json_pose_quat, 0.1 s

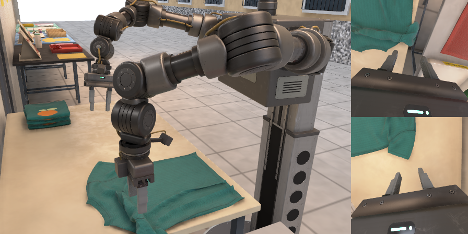R 621 -119 202, 14 28 -95, 98 11 18, 45. L 586 357 132, 0 0 -100, -11 99 0, 60. Base. Camera 701 972 583, -30 -88 -36, -95 31 1
{"right": {"position": [0.621, -0.119, 0.202], "rotation": [0.039, -0.651, -0.743, -0.152], "gripper": 0.045}, "left": {"position": [0.586, 0.357, 0.132], "rotation": [0.001, 0.057, -0.998, -0.001], "gripper": 0.060}, "base": [0.000, 0.000, 0.000]}

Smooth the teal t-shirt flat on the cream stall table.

{"right": {"position": [0.622, -0.114, 0.194], "rotation": [0.037, -0.665, -0.732, -0.143]}, "left": {"position": [0.589, 0.352, 0.129], "rotation": [0.001, 0.026, -1.000, -0.001], "gripper": 0.057}}
